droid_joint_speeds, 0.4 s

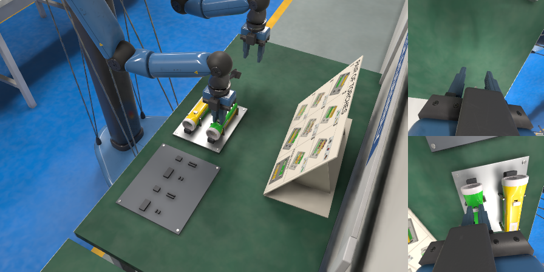R joints -17 14 89 0 -103 101, 502 -90 65, 1 0 -100, -100 -10 -1, 14. L joints 1 5 107 0 -113 -86, 453 224 101, 0 0 -100, -100 -9 0, 45. Torso joints 717. Base. Camera 943 -801 940, -38 54 -75, 83 56 -2

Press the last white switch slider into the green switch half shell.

[0.00, -0.01, 0.05, 0.00, -0.04, 0.00, 0.92, 0.00, -0.01, 0.01, 0.00, 0.00, 0.00, 0.52, 0.001, 0.000, 0.000, 0.000]
